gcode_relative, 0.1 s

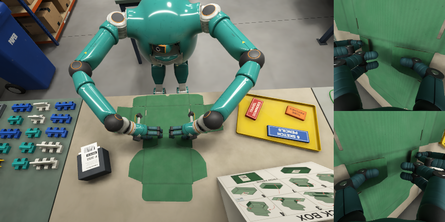R 619 -49 35, -1 60 -80, -1 80 60, 43, tips 0 -30 129, 12 30 131, -12 30 131. L 620 55 35, 0 -59 -81, 0 81 -59, 43, tips 0 30 130, 12 -30 131, -12 -30 131. Base. Camera 863 71 785, -45 -8 -89, -1 100 -9

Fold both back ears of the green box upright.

T1 G91 G1 X0.6 Y0.5 Z-0.9 A0.0 B0.0 C0.0 S43.6
T2 G91 G1 X0.6 Y-0.6 Z-2.3 A0.0 B0.0 C0.0 S43.7
T2 M100 (thumb) 0.0 1.4 -0.1
